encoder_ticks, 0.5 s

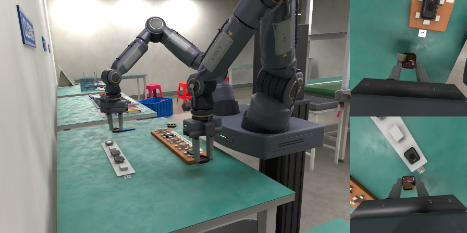R joints 22 42 17 92 -41 51 -42, 507 -296 66, 0 0 -100, 86 -50 0, 34. L joints 18 32 28 132 -62 40 -24, 324 174 66, 0 1 -100, -100 -5 0, 34. Torso joints 528. Base. Camera 693 865 388, -36 -90 -24, -92 38 -4
2300,2528,2236,3090,1582,2629,1565,34,2249,2414,2367,3552,1342,2506,1773,34,528,0,0,2048

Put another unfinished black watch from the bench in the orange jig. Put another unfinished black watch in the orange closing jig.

2370,2368,2256,3418,1499,2492,1461,29,1989,2559,2405,3491,1338,2561,2045,29,528,0,0,2048
